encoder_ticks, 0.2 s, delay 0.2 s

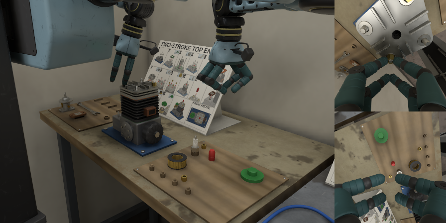R joints 80 68 -90 127 -98 85 89, 382 -234 195, 0 1 -100, -87 50 0, 14, tips 19 -15 109, 19 15 109, -19 15 109, -19 -15 109. L joints 101 26 -112 113 -76 85 -53, 334 95 195, -21 22 -95, -72 -70 0, 7, tips 19 12 130, 19 -11 131, -19 -6 130, -19 5 130. Torso joints 843. Base. Camera -278 -561 412, 74 57 -34, 61 -79 0
2963,2821,1030,3488,933,3014,3061,14,19,-15,109,19,15,109,-19,15,109,-19,-15,109,3202,2338,773,3337,1185,3010,1443,7,19,12,130,19,-11,131,-19,-6,130,-19,5,130,843,0,0,2048

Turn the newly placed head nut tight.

2963,2822,1030,3488,933,3014,3060,14,19,-15,109,19,15,109,-19,15,109,-19,-15,109,3201,2335,773,3337,1180,3012,1431,10,19,14,130,19,-14,131,-19,-8,130,-19,7,130,843,0,0,2048
